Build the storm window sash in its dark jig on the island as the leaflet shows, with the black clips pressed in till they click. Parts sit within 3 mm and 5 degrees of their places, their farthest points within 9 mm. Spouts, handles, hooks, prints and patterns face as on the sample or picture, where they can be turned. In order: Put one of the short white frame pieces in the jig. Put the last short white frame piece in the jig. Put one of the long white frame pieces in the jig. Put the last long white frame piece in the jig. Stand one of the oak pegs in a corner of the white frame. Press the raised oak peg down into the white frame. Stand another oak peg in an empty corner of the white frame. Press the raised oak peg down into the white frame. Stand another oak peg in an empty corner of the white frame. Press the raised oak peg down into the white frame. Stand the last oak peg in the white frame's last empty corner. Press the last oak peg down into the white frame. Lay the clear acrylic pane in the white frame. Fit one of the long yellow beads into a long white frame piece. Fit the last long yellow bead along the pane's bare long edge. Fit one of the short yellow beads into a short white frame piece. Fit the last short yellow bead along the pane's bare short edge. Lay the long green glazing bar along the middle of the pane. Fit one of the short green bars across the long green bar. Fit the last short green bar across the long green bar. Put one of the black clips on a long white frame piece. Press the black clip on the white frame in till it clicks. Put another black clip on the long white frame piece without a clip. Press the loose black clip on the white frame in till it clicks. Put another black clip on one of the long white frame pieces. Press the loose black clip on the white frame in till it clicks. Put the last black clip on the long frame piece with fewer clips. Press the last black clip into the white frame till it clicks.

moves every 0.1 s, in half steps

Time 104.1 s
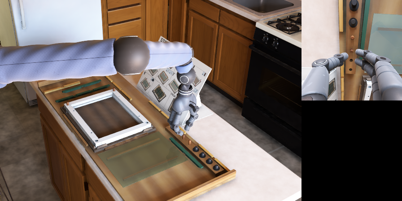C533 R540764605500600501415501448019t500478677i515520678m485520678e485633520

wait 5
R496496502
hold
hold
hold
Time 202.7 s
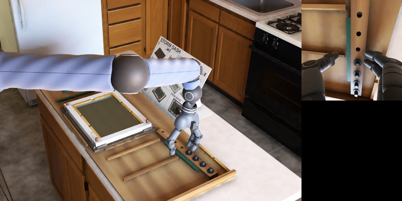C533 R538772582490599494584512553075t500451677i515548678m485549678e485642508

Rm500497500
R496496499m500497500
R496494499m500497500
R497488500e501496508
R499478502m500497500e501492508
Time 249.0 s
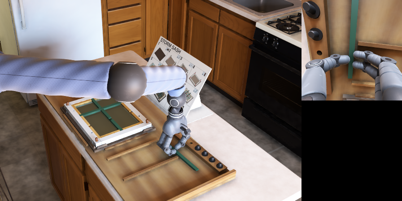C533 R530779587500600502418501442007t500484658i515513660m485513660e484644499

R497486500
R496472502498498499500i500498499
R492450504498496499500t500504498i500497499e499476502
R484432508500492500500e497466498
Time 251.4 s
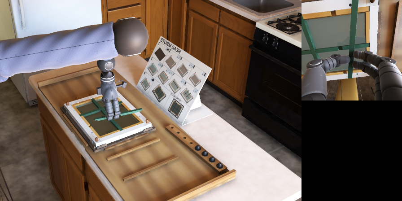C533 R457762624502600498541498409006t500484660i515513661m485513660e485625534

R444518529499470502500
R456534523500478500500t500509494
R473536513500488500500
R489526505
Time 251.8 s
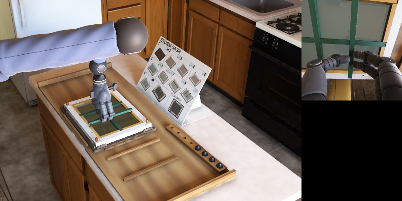C533 R450769629502600498553497416006t500484660i515513661m485513661e485629544

hold
R496500499
R497498500
hold
hold
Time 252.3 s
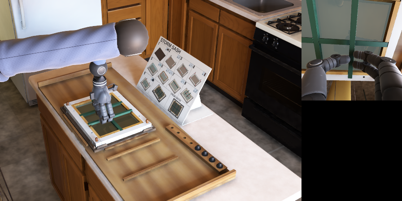C533 R450770629502600498553498415006t500484660i515513661m485513661e485630544

hold
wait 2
R497496500500498500500
hold
hold
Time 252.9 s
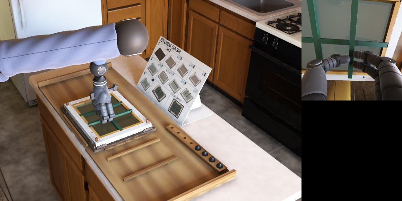C533 R450770628502600498554498416006t500484660i515513661m485513661e485630544

hold
R496502502
R496504502
hold
R497498500
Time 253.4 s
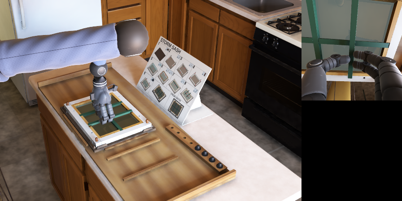C533 R450771629502600498554498416006t500484660i515513661m485513661e485631544

hold
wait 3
Rt500509493i500494498m500494498
hold
hold
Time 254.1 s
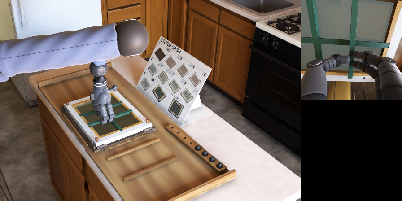C533 R450771629502600498554498416006t500485659i515514662m485514662e485631544

R497500500502500501500
R497502500505502504500
R498506499i500492495m500492495
R497512500503500500500
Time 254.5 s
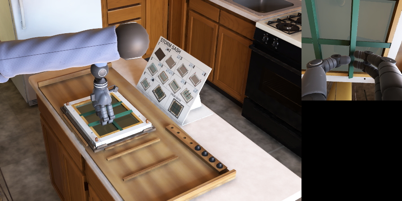C533 R450771629500600500553500415006t500486657i515514662m485514662e485632542

R496516502
R494520501
R496522499
R497522500t500509495i500494498m500494498e502512501
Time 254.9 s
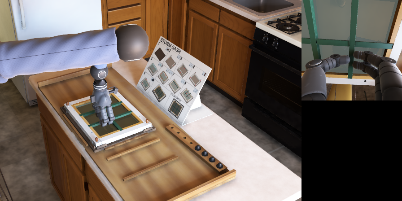C533 R450773629500600501553501415007t500484658i515513660m485513660e486634542

R497510500t500508497i500493498m500493498
R496504499
R496502499
R496498499
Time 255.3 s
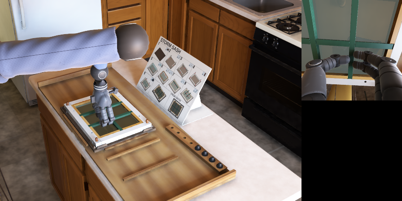C533 R450774629500600501553501415007t500484658i515513660m485513660e485633542

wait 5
Rt500504497i500497498m500497498
Rt500500499i500499500m500499500
Rt500498500i500502500m500502500
Rt500497500i500503500m500503500
Rt500496500i500505500m500505500
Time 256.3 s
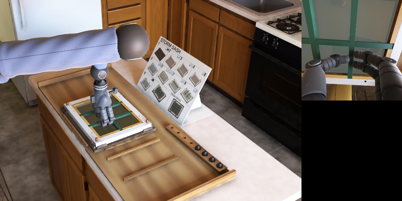C533 R450773629500600501553501415008t500483659i515513660m485513660e485633542

Rt500496500i500506500m500506500
Rt500498500m500504500
Ri500502500
hold
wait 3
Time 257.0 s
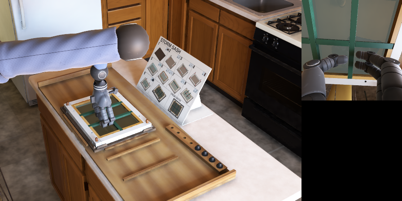C533 R450774629500600501553501415018t500479659i515519660m485519660e485633542

R497486500
R502476497500502500500t500497500i500503500m500503500
R523474485500510500500
R548478468500520500500
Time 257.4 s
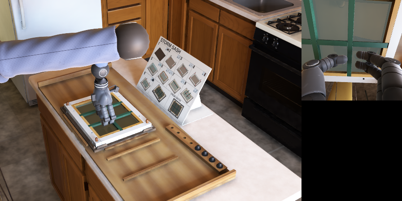C533 R452770627500600501550501414022t500477659i515521660m485521660e485631538

R567486455500530500500
R579494446500536500500e500502423
R584498443500536500500e497502423
R587498445498536499500
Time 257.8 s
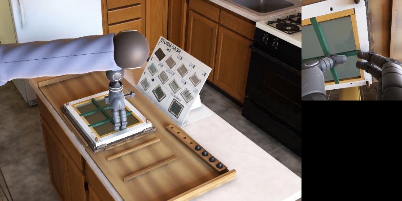C533 R470769616500600501527501404024t500476659i515522661m485522660e485631521

R589498449498536499500
R590498452498536499500
R590498455498534499500e495508452
R592500459501534498500e494504464
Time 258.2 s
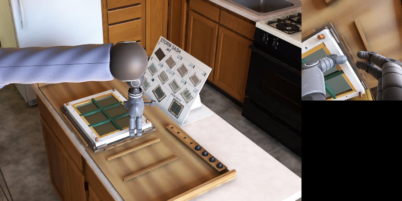C533 R491769605500600501500501400024t500476659i515522661m485522660e484633509

R596500461501532498500e496510472
R598502465498532499500
R598502470498530499500
R601502474500530497500
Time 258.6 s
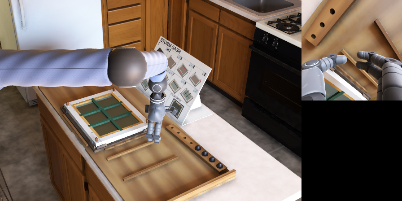C533 R513770597499600501475500403024t500476659i515522661m485522660e484635504

R599502476500530497500
R598504478500528497500
R598502478500528497500e507518528
R597502476500528497500e508518530
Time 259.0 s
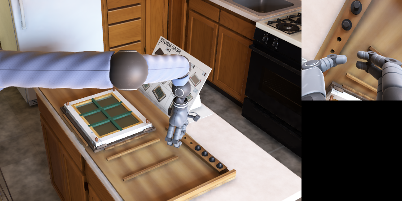C533 R537771591499600501454500411024t500476659i515522661m485522660e485638507

R587502479500526497500e507516535
R573502484500520497500
R550498489500514497500
R526496494500510497500
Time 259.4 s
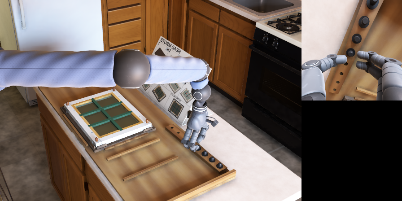C533 R553772587499600501441500419024t500476659i515522661m485522660e486641513

R508498499
hold
R497496500
hold
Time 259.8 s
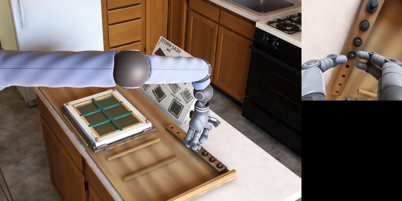C533 R555772587500600501439501421024t500476659i515522661m485522660e486641513

hold
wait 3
R497506500
R497516500
R497520500
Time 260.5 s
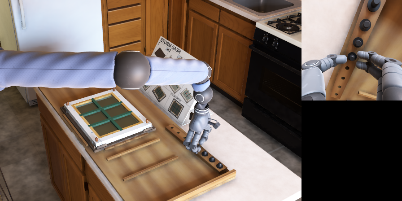C533 R555775587500600501439501421024t500476659i515522661m485522660e486642514

R497516500
R496508499
hold
Rt500506500i500495500m500495500
